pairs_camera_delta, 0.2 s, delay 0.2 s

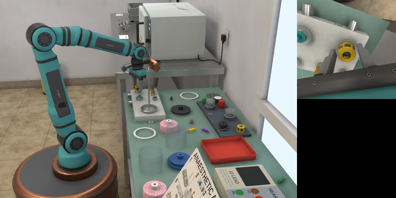R -63 -67 2053, 0 91 41, -61 -33 73, 49. Base. Camera 849, -1 -91 -41

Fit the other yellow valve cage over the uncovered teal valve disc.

position x=+22 y=-41 z=-40 rotation rx=-0.2 ry=-0.2 rz=-0.3 | base forward=+0 left=+0 turn_left=+0.0
